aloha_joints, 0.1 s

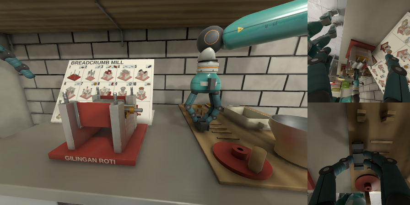R joints 84 77 -75 106 -85 81 -22, 449 -295 50, 0 0 -100, -35 -94 0, 21, tips 0 -20 145, 12 18 146, -12 18 146. L joints 83 61 -45 79 -72 99 34, 516 204 195, -6 -42 -91, 99 -13 0, 126, tips 0 75 146, 12 -74 147, -12 -74 147. Torso joints 480. Base. Head -20 14. Camera 196 -32 185, 91 -33 -24, -34 -94 0
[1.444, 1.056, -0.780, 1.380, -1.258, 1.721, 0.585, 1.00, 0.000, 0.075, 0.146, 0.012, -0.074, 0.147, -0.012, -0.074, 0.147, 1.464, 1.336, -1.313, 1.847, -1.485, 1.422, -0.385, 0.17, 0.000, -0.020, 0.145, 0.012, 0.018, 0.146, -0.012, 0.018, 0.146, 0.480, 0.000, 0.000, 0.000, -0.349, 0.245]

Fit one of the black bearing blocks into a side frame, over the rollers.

[1.442, 1.055, -0.781, 1.376, -1.258, 1.720, 0.582, 1.00, 0.000, 0.075, 0.146, 0.012, -0.074, 0.146, -0.012, -0.073, 0.147, 1.525, 1.302, -1.302, 1.836, -1.449, 1.474, -0.340, 0.05, 0.000, -0.011, 0.142, 0.012, 0.011, 0.144, -0.012, 0.010, 0.144, 0.481, 0.000, 0.000, 0.000, -0.349, 0.244]
